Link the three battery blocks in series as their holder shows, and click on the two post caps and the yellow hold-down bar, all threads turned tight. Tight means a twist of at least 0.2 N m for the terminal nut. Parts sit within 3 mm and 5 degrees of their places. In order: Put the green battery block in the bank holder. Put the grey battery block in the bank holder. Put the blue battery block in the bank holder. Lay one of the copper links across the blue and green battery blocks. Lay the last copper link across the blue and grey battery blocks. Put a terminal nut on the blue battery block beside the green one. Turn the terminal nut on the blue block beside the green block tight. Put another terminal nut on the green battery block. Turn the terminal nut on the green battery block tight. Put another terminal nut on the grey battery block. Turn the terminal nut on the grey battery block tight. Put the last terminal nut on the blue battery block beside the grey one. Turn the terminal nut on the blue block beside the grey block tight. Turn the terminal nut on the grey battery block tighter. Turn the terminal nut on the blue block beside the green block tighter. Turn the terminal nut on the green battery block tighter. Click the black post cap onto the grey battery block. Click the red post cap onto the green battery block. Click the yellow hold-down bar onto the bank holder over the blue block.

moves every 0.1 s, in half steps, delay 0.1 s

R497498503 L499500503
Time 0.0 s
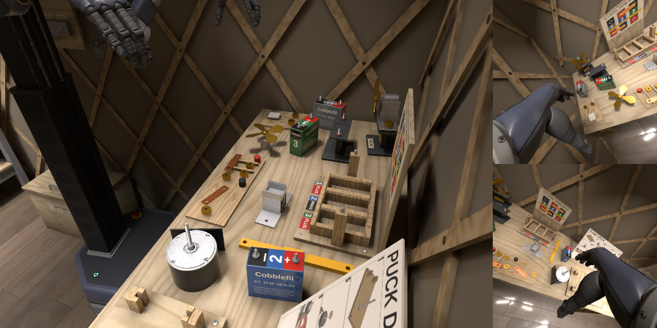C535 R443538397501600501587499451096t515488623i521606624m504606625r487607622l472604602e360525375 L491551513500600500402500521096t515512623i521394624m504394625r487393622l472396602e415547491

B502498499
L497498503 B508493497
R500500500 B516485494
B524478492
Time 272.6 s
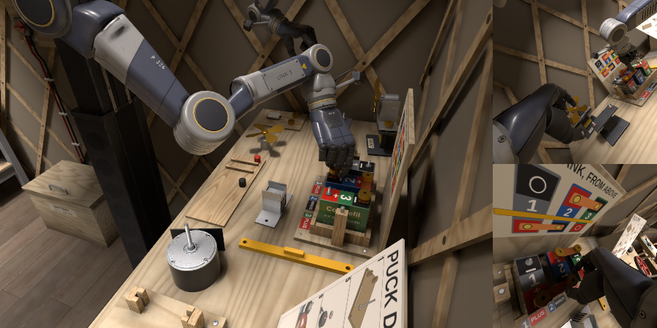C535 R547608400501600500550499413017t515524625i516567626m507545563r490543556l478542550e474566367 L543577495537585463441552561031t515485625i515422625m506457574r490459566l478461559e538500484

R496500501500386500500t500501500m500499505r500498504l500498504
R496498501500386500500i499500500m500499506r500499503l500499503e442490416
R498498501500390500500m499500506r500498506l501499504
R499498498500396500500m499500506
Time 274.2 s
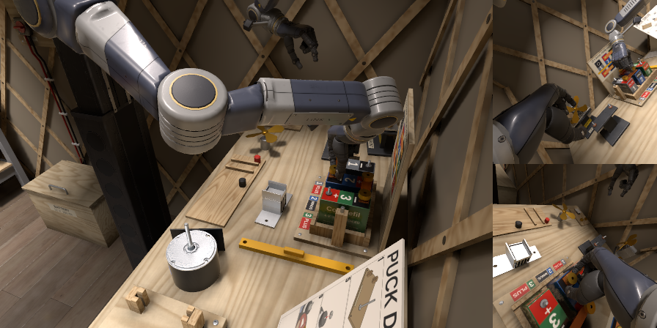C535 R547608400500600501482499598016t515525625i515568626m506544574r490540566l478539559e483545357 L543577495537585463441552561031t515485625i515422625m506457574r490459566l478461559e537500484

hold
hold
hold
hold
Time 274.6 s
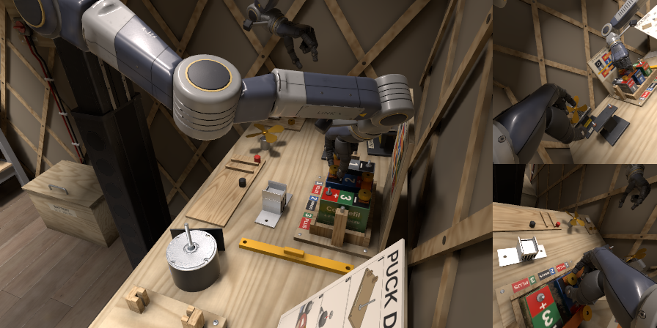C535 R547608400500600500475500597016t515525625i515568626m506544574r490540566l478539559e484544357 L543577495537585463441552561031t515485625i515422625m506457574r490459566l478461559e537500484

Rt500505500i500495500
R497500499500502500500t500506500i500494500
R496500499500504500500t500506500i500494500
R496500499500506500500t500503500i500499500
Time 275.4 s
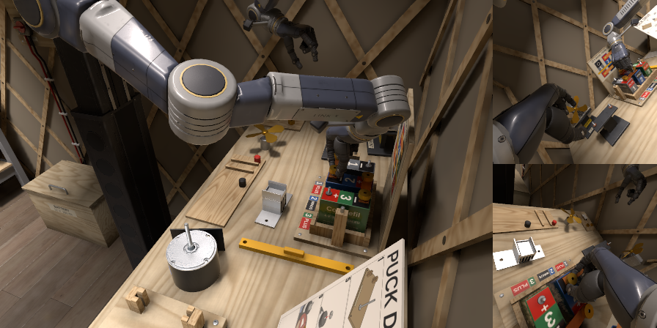C535 R547609400500600500490500599009t514529624i515564626m506544573r490540564l479539558e479547352 L543577495537585463441552561031t515485625i515422625m506457574r490459566l478461559e537500484

R497498497500584500500m500500497r500500497
R497498497500588500500m500500497l500500498
R495500498501588497500m500500497r500500497l500500498
R496500499501584497500e449536486
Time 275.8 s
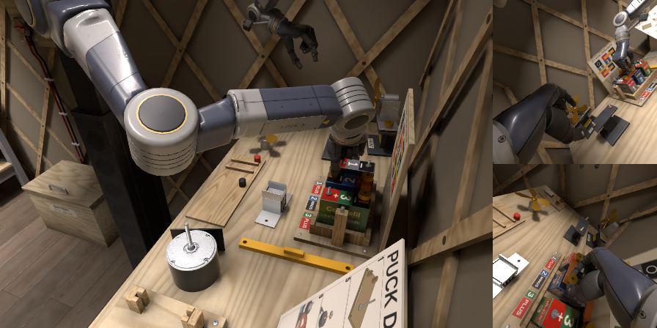C535 R547609400499600500551501586009t514530624i515564625m507544569r490540561l479540555e465552342 L543577495537585463441552561031t515485625i515422625m506457574r490459566l478461559e537500484

R496498499500580500500m500500497r500501497l500501498e459550510
R497498499500580500500
R497498499500582500500m500500497r500501497l500501498
R496498499500586500500
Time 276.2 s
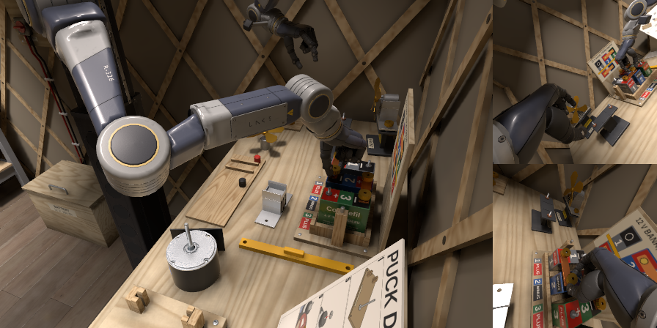C535 R546609400500600501591500541009t514530624i515564625m507544566r490541558l478541553e458562345 L543577495537585463441552561031t515485625i515422625m506457574r490459566l478461559e537500484

R496500501498594501500m500501498r500501498l500501498
R498500501498602501500
R498498501500608500500e548516572
R497498499498612501500
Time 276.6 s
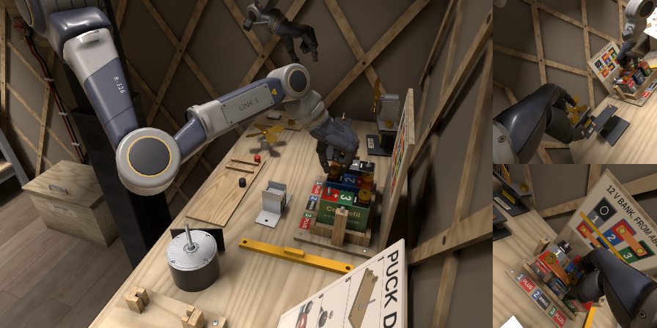C535 R546609400500600501595501469010t514530624i515563625m507545563r490542556l478542551e463569358 L543577495537585463441552561031t515485625i515422625m506457574r490459566l478461559e537500484

R497500499498614501500e571488583
R498498501498614501500
R498498501498612501500e572464585
R498498501498610501500
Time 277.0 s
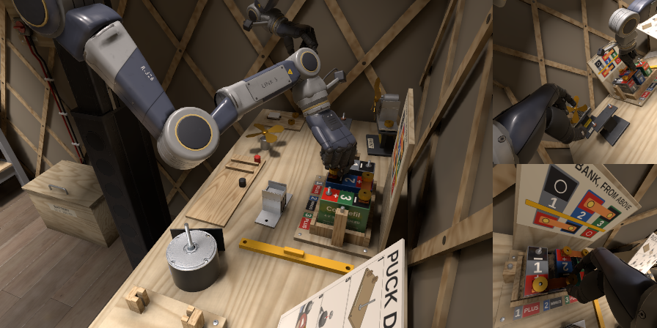C535 R546609400501600501539501408010t513529624i515563625m507545563r490542556l478542551e478565376 L543577495537585463441552561031t515485625i515422625m506457574r490459566l478461559e537500484

R498498501501598502500t505514497i502488497m500500499r500501500
R498498501501578502500
R498498501501546502500
hold
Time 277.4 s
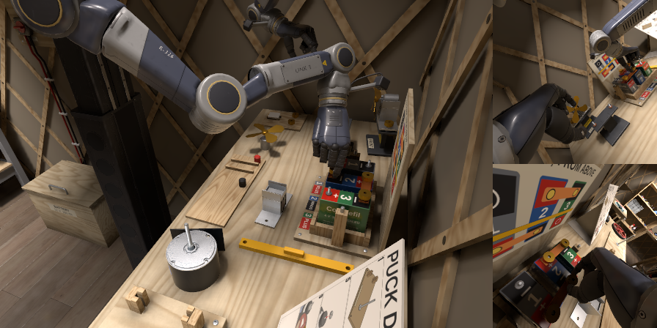C535 R546609400500600500474500403010t513529624i515563626m507545563r490543556l478542551e486559389 L543577495537585463441552561031t515485625i515422625m506457574r490459566l478461559e537500484

R497498499500502500500
hold
Rt503511497i501490497
Rt501505499i500496499
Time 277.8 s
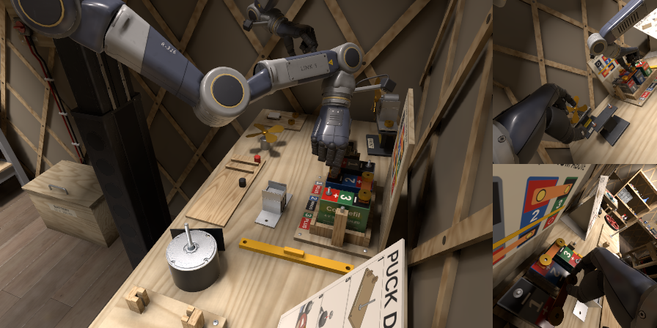C535 R546609400500600500471500404010t514529625i515563626m507545562r490543556l478542551e486559389 L543577495537585463441552561031t515485625i515422625m506457574r490459566l478461559e537500484

R499498498500492500500t500499500i500501500
R499498498500464500500t500498500i500502500
R497500499500432500500t500497500i500503500e475526445
R495500498501408502500t500496500i500504500
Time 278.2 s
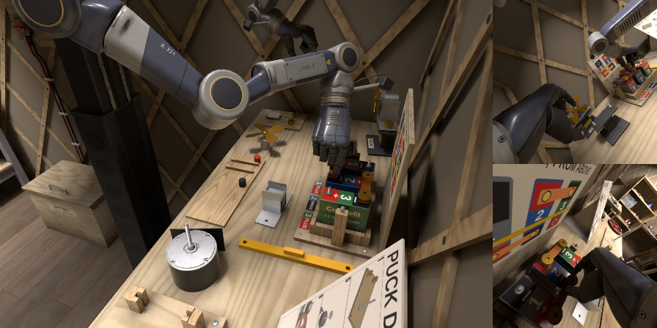C535 R547609400501600500490500401013t513527625i515565626m507545562r490543556l478542551e483562383 L543577495536585463441552561031t515485625i515422625m506457574r490459566l478461559e537500484

R495500498501394502500t500497500
R496498499500388500500e440526411
R496498501500386500500t501500500m500499505r500500503l500499501
R496498501500386500500t501501500m500499506r500499504l501498505e434508413
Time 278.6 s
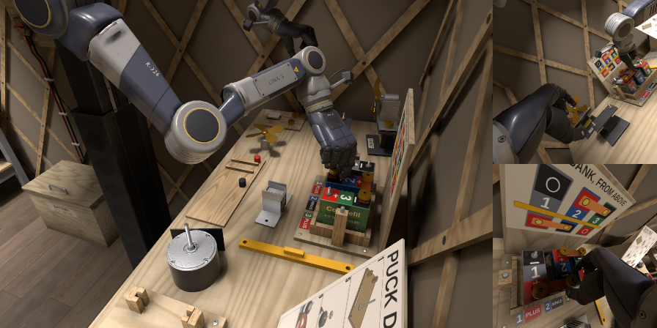C535 R547609400500600500565500424018t513524625i515569626m507545563r490543556l478542551e470568364 L543577495537585463441552561031t515485625i515422625m506457574r490459566l478461559e537500484

R496500501502386499500t501501500m500500506r500498507l500498504
R498498501502390499500t501501500m499501504l500500504e450482424
R499498498502394499500m499501504r499500503l500499504
R499498496500402500500m500500502r500500502l501499504
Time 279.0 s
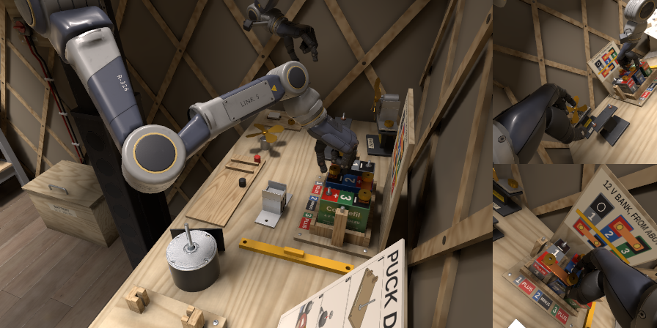C535 R546609400500600500600500500017t514525625i515569626m506545570r490541563l478540556e459564348 L543577495537585463441552561031t515485625i515422625m506457574r490459566l478461559e537500484

R499498498500412500500m500500502r500500502
R501498497502418499500m500500502
R501496497502420499500r500499501
R501496497503422501500r500499501
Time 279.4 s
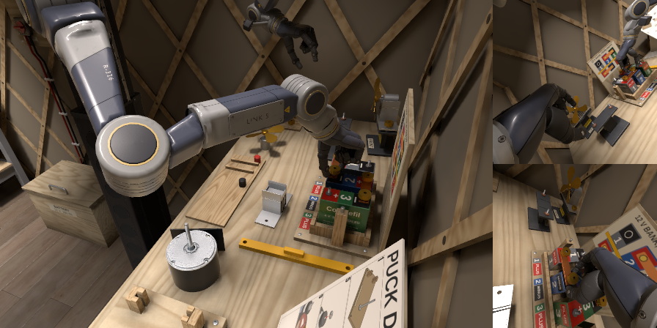C535 R546609400500600499578500562017t515525625i515569626m506544573r490541565l479539559e461556342 L543577495537585463441552561031t515485625i515422625m506457574r490459566l478461559e537500484

R502496499503420501500m500499501
R501496502500412500500
R499496503499404498500m500499501
R498498501502408499500e577462558
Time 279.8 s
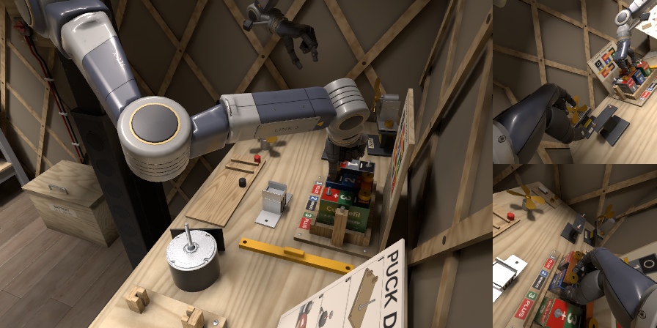C535 R546609400500600499525501597016t515525625i515569626m506544574r490540566l479539559e474551349 L543577495537585463441552561031t515485625i515422625m506457574r490459566l478461559e537500484

R498498501502420499500
R498496501499448498500
R496498501499480498500
R495498498500496500500
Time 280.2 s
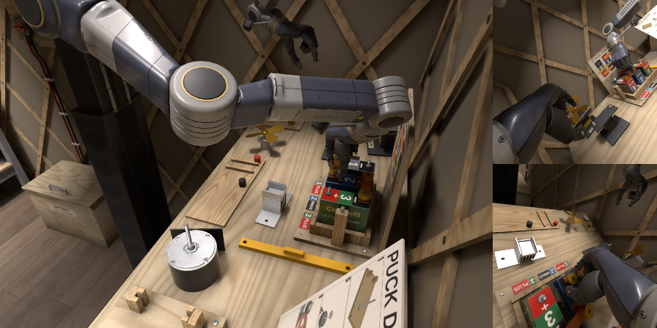C535 R547608400500600500476500597016t515525625i515569626m506543574r490540566l479539559e483546357 L543577495536585463441552561031t515485625i515422625m506457574r490459566l478461559e537500484

R497500497
hold
hold
Rt501503500i500496500
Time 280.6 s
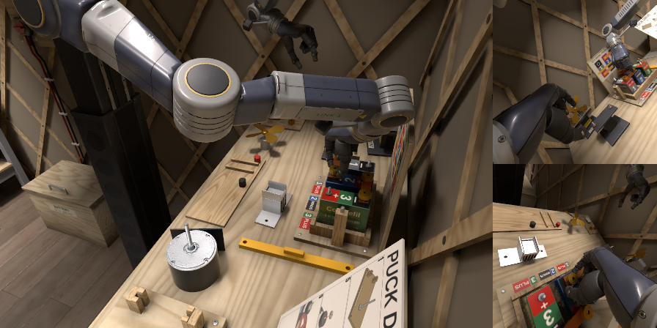C535 R547609400500600501476499597016t515525625i515569626m506543574r490540566l479539559e484546358 L543577495537585463441552561031t515485625i515422625m506457574r490459566l478461559e537500484

Rt500506500i500493500
R496498499500502500500t500506500i500493500
R496498499500506500500t500505499i500498499
R496500499499512498500t501503499i501494498
